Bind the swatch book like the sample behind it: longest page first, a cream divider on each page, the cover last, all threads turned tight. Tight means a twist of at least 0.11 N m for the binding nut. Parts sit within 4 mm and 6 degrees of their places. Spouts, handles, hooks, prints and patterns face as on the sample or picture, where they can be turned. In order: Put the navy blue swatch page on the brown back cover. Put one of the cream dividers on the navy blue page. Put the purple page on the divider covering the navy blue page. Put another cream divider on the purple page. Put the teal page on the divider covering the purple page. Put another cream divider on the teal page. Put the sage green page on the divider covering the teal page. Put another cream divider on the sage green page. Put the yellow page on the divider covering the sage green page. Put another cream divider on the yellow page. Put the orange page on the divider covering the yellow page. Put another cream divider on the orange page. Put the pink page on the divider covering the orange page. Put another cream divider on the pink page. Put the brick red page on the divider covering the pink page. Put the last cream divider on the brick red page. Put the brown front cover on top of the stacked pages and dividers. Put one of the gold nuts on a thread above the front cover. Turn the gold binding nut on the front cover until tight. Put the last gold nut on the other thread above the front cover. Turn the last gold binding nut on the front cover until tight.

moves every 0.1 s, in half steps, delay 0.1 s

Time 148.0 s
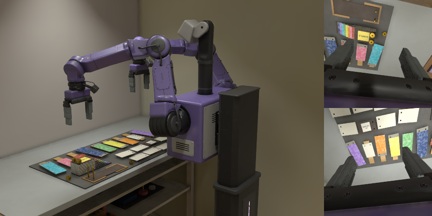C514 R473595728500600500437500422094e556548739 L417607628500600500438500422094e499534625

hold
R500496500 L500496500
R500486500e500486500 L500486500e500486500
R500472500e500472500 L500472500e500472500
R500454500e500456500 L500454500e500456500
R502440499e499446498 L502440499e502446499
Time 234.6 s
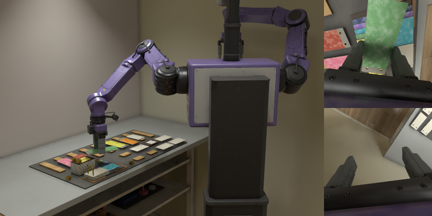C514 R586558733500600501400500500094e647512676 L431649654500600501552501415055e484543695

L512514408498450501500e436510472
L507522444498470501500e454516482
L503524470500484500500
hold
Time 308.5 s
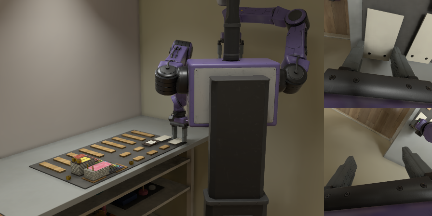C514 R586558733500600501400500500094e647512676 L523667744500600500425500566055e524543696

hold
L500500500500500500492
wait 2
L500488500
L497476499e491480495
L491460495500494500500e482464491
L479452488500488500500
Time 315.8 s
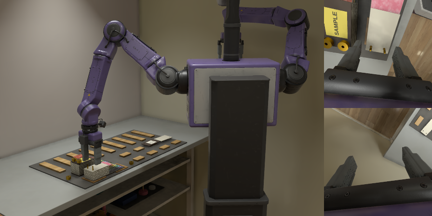C514 R586558733500600501400500500094e647512676 L427650628500600500580500440064e455521654

L482486566500442500500
L475496584500424500500
L471500599500412500500
L470500607502404499500
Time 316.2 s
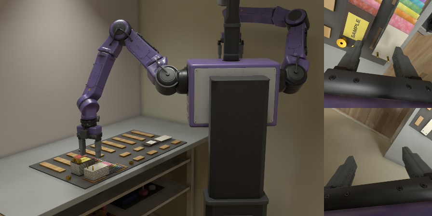C514 R586558733500600501400500500094e647512676 L424647639499600500594500467064e460520662

L468502612502400499500
L469508614502400499500
L469518614500400500500e532550569
L469534609500402500500e523560562
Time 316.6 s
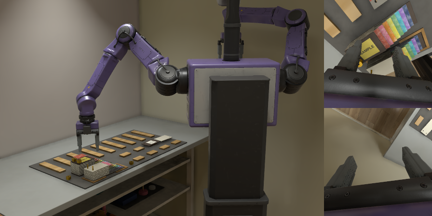C514 R586558733500600501400500500094e647512676 L419648656500600500598500519064e466525674

L471552604500406500500e510570555
L476562591500418500500e500570542
L481566573503432501500e492566530
L486556551503452501500
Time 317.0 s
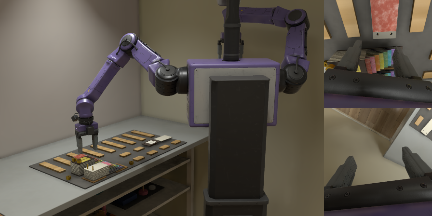C514 R586558733500600501400500500094e647512676 L415655672500600499578500563064e468535683

L492540530503470501500
L494522516501484502500
L499510507
hold
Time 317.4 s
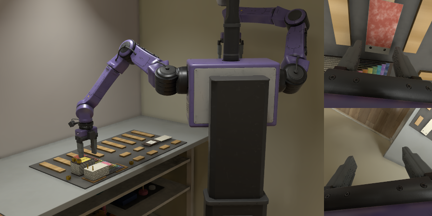C514 R586558733500600501400500500094e647512676 L413661677500600500566500575064e467543686

hold
hold
L500506500
L498512501
L498522501
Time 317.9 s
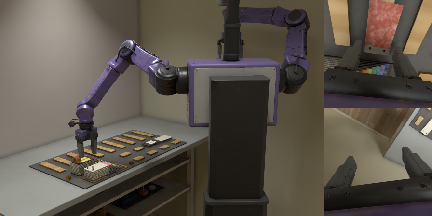C514 R586558733500600501400500500094e647512676 L413662677500600500565500576064e467543686

L500528500
L500526500
L500518500
hold
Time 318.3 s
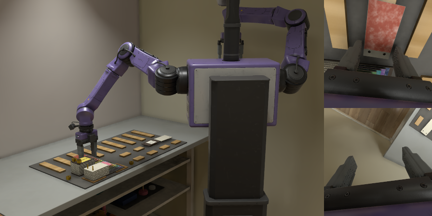C514 R586558733500600501400500500094e647512676 L413665677500600500565500576064e466546686

hold
hold
L500500500500500500484
hold
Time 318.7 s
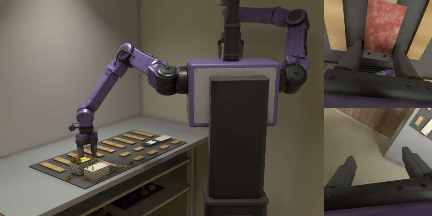C514 R586558733500600501400500500094e647512676 L413667677500600500565500576064e465546686

hold
hold
L500500500500500500492
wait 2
L500490500
L499476498
L502452495500504500500
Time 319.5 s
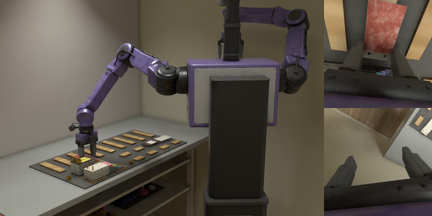C514 R586558733500600501400500500094e647512676 L413666677500600500565500576055e465546686

L505430487500510500500
L509414472500524500500
L514410454499540498500e524428480
L521424431499560498500e516432473
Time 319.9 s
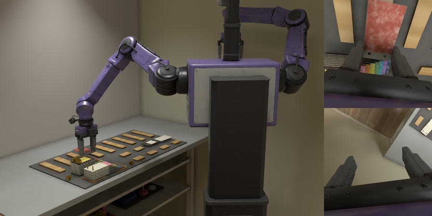C514 R586558733500600501400500500094e647512676 L414656675499600500571500571055e468539685

L526446413499576498500e503440463
L529470401500588500500e487448453
L531486393500596500500e472456445
L533496387500600500500
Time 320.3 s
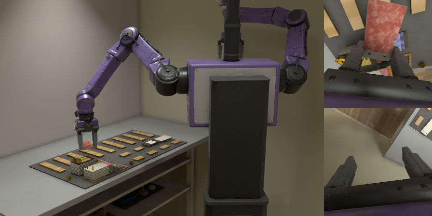C514 R586558733500600501400500500094e647512676 L417647662500600500593500538055e469529680

L535500386499600498500
L533500387497600499500
L534500389498600501500
L531502397498592501500
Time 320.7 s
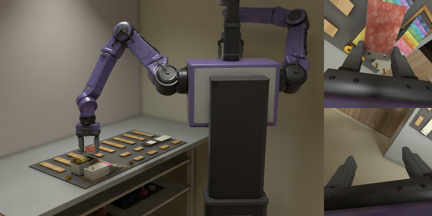C514 R586558733500600501400500500094e647512676 L422647644500600500599500485055e463523669

L528504409500582500500
L522514430499564498500
L516522449499548498500
L510526469498530501500
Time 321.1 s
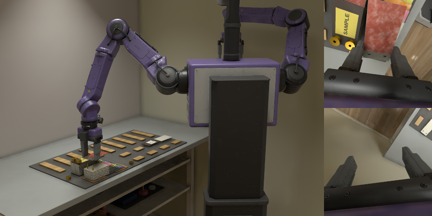C514 R586558733500600501400500500094e647512676 L426648630500600501584500445055e458519657

L504524485
L502516495
hold
hold
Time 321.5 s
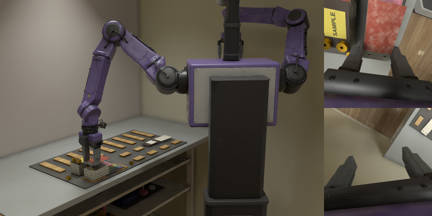C514 R586558733500600501400500500094e647512676 L427652628500600500578500438055e454520652

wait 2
L500502500
L500504500
L500508500
L500510500
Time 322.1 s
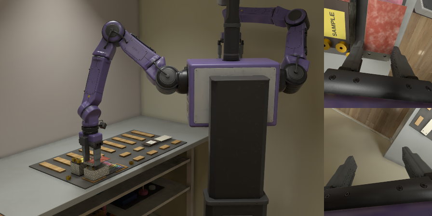C514 R586558733500600501400500500094e647512676 L427652628500600500578500438055e453521652

L500510500
L500510500e495510503
L500510500
L502512499
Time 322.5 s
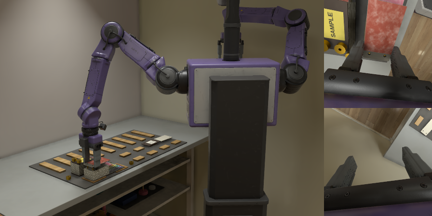C514 R586558733500600501400500500094e647512676 L427654628499600500578500438055e452522651

L502512499
L502512499
L500512500
L500514500
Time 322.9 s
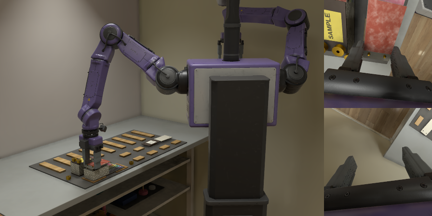C514 R586558733500600501400500500094e647512676 L427655628499600500578500438055e451523651

L500516500
L500500500
hold
hold
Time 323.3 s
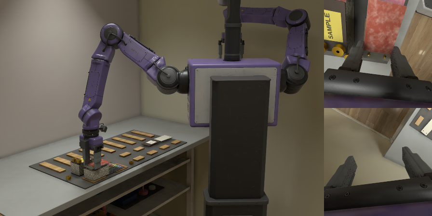C514 R587558733500600501400500500094e647512676 L427655628499600499578501438055e451523651

hold
hold
hold
L500500500501500497500
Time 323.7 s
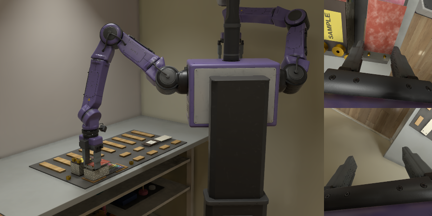C514 R586558733500600501400500500094e647512676 L427655628499600500578500438055e451523651

L500500500503500496500
L500500500503500496500
L500504500
L500510500
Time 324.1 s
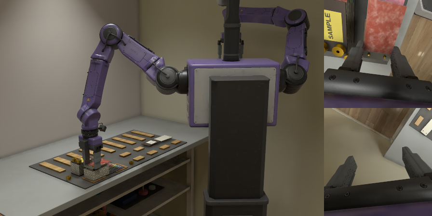C514 R586558733500600501400500500094e647512676 L427655628501600501578500438055e451523651

L500514500
L500516500
L498502501500500500500
L498502501501500497500
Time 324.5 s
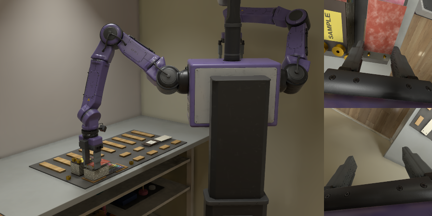C514 R587558733500600501400500500094e647512676 L427655628500600501578501438055e451524650

hold
hold
L500502500
hold
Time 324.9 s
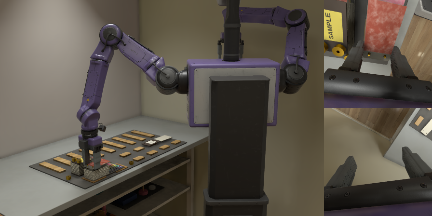C514 R586558733500600501400500500094e647512676 L427655628501600502578500438055e451524651

hold
L502500499
L500504500
L500508500
L500510500
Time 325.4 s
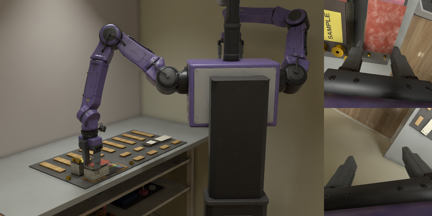C514 R586558733500600501400500500094e647512676 L427656628501600501578500438055e451524651

L500508500
hold
hold
hold
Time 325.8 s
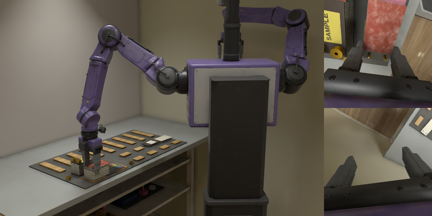C514 R586558733500600501400500500094e647512676 L427657628501600501578500438055e450525650

L500500500500500500510
L500500500500500500509
hold
hold
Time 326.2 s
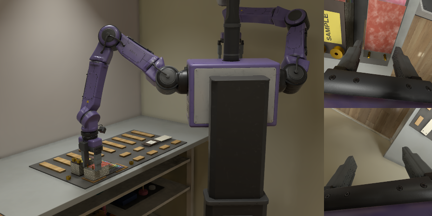C514 R586558733500600501400500500094e647512676 L427657628501600501578500438064e450525650

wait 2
L502488499
L503476501
L502456504500502500500
L503444512500508500500
L509448533500520500500
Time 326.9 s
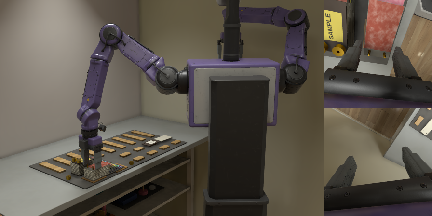C514 R586558733500600501400500500094e647512676 L427654628501600502578500437064e452523651

L518464558500536500500
L527480596500558500500
L537492626500576500500
L544498650501592502500
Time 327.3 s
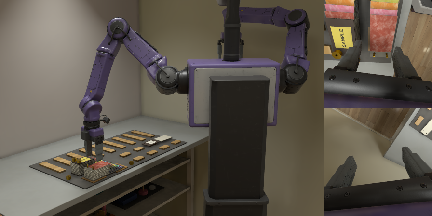C514 R586558733500600501400500500094e647512676 L429647635501600501567500426064e459517656

L551500661501600502500
L558500667501604502500e566494566
L563502667501606502500e571502571
L566508665501606502500e568510570
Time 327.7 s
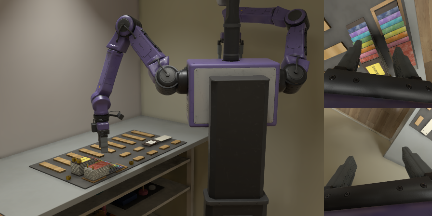C514 R586558733500600501400500500094e647512676 L436647659501600501522500403064e468515665

L570514664502606499500e566516566
L575518659502606499500
L580520657502606499500
L587522653502608499500
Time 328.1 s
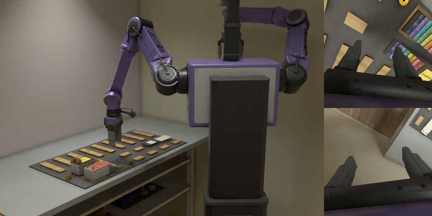C514 R586558733500600501400500500094e647512676 L447649685500600500466500406064e480517676

L593522651502608499500
L599524646502606499500
L605524643503606501500
L609524639503606501500
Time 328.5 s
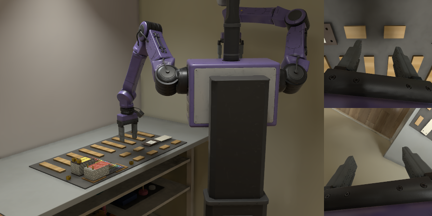C514 R586558733500600501400500500094e647512676 L460652708501600500420501441064e490522685

L615522636503606501500e570548542
L619522632500606500500
L623522630500606500500
L626524627500604500500
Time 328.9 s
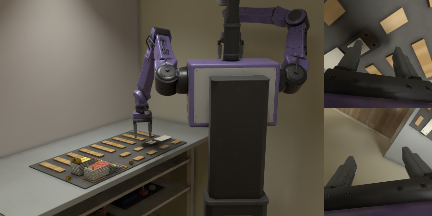C514 R586558733500600501400500500094e647512676 L478656730500600500400500494064e501529692

L622522620502600499500
L608520604502588499500
L589518586502574499500
L561514560502552499500
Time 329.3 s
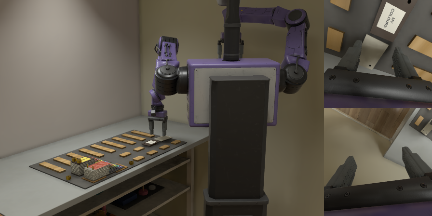C514 R586558733500600501400500500094e647512676 L495659747500600500409500542064e509540697

L540510539500532500500
L520506519501516502500
L509502509
hold
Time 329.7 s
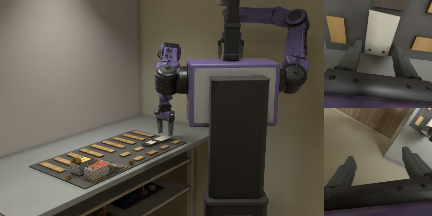C514 R586558733500600501400500500094e647512676 L505662756500600499425500567064e511546699

L500498500502500499500
hold
hold
hold
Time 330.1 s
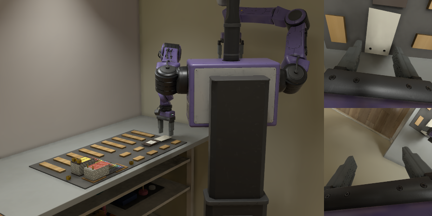C514 R586558733500600501400500500094e647512676 L505662757500600500426500567064e511546699

L498506501
L500514500
L500522500
L500528500
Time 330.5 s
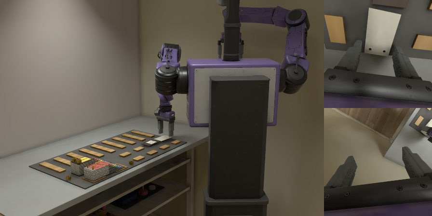C514 R586558733500600501400500500094e647512676 L505663757500600500426500567064e511546699

L500524500
L500518500
hold
hold
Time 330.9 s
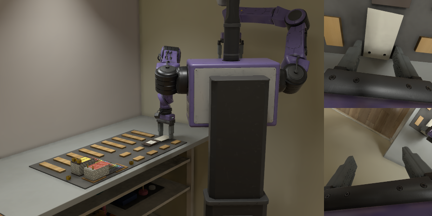C514 R586558733500600501400500500094e647512676 L505666757500600500426500567064e511550700

hold
L499500498500500500484
hold
hold
